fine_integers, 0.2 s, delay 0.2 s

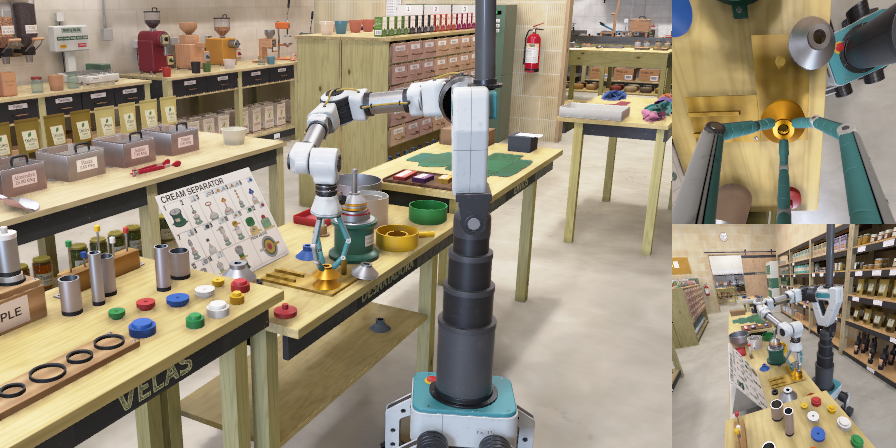R 397 40 67, 0 0 -100, -57 82 0, 29, tips 0 -21 198, 17 10 199, -18 10 199. Base. Camera 128 1944 773, 12 -95 -29, -99 -13 0
39710,3963,6732,-9365,29969,-11,2856,0,-2149,19834,1730,974,19855,-1801,1019,19873,0,0,0

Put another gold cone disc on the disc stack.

38993,-208,16693,-9374,29981,-8,1366,0,-1849,19833,1185,629,19716,-1301,821,19773,10,9,2
